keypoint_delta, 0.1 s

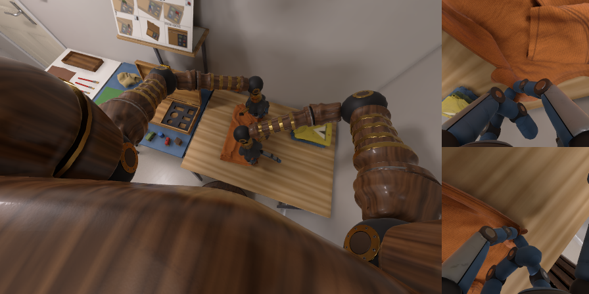R 209 868 262, 40 91 -13, -32 0 -95, 1, tips 0 -8 178, 140 0 161, -2 12 179, 26 0 113. L 244 825 537, 29 96 1, -94 28 20, 0, tips 0 8 177, -26 0 114, 0 -12 179, -141 0 161. Base. Head 18 69. Camera 933, 0 93 36, 100 0 0

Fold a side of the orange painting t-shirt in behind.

R489503502509494494512494503t500506497i500500500m501493496r500500501 L482505504505499501505498503t500495497i500500500m500506497r500500500 B500500500 E500500
